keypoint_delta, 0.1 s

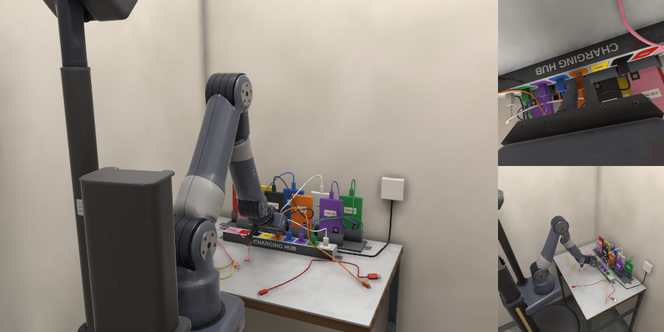R 82 528 1376, 34 61 71, -90 -1 44, 15. Base. Camera 590, 0 22 97, 100 1 0

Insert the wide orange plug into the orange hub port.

R500509500493501501506501495 B500500500
